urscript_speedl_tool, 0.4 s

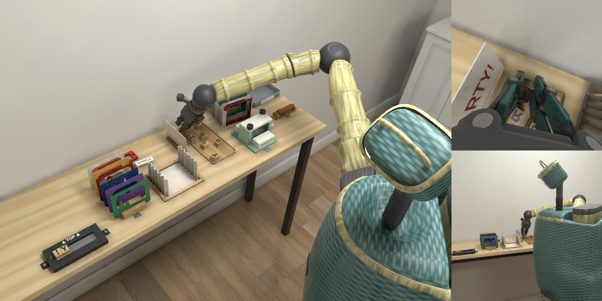R -105 1116 1362, -35 86 37, 71 -1 70, 21. Base. Camera 1179, 4 68 73, 100 -6 0

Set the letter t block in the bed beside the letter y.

speedl(in_tool([0.107, -0.014, -0.191, 0.05, 0.00, -0.06]), a=5)
rq_move(218)
set_base([0.000, 0.000, 0.000])
